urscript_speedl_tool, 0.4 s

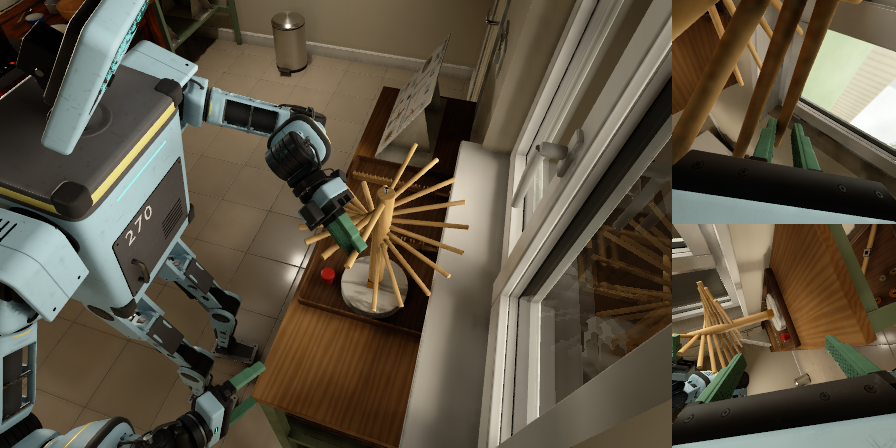R -171 857 268, 63 37 68, -25 93 -28, 110. L 31 624 442, 58 46 -67, 46 -87 -21, 22. Base. Camera 1815, -1 78 62, 100 1 0

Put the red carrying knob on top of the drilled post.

speedl(in_tool([0.000, 0.000, 0.000, 0.00, 0.00, 0.00]), a=5) # right
rq_move(0) # right
speedl(in_tool([-0.005, 0.004, -0.036, 0.00, 0.00, 0.00]), a=5) # left
rq_move(205) # left
set_base([0.000, 0.000, 0.000])
